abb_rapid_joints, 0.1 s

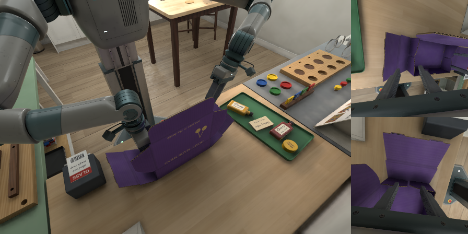R joints 66 35 -89 113 -113 86 -13, 508 -137 85, 0 0 -100, -100 -1 0, 65. L joints 67 57 -85 120 -94 62 -105, 488 189 154, -1 -43 -90, 28 -87 41, 56. Torso joints 816. Base. Camera 877 -192 674, -58 32 -75, 53 85 -5
T_ROB_R: MoveAbsJ [66.1,35.1,-89.0,112.5,-113.1,85.7,-12.6], vmax, fine, tool0;
T_ROB_R: g_MoveTo 65.0;
T_ROB_L: MoveAbsJ [67.4,57.3,-85.1,119.8,-94.0,61.8,-105.1], vmax, fine, tool0;
T_ROB_L: g_MoveTo 55.6;
Set_torso [815.8];
Set_base [0.0,0.0,0.0];

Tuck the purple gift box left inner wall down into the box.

T_ROB_R: MoveAbsJ [65.5,35.0,-89.5,111.7,-113.8,85.0,-13.1], vmax, fine, tool0;
T_ROB_R: g_MoveTo 66.0;
T_ROB_L: MoveAbsJ [67.8,64.7,-85.1,116.0,-88.4,61.6,-132.5], vmax, fine, tool0;
Set_torso [814.7];
Set_base [-0.1,-0.1,0.0];
